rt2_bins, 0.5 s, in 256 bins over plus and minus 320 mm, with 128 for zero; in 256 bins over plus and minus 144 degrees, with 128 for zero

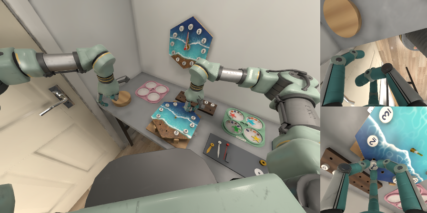R 468 -243 87, 0 -4 -100, 49 87 -3, 17, tips 0 -18 146, 14 8 146, -14 8 146. L 519 176 151, 10 17 -98, -49 -85 -19, 46, tips 0 -29 102, 28 -16 147, -28 -16 147. Base. Camera 104 -12 559, 64 -10 -76, -15 -99 0

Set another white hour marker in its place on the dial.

0 128 128 124 128 128 128 250 128 128 128 128 128 128 128 128 128 128 128 128 128 128 128 173 128 128 128 128 128 128 128 128 128 128 128 128
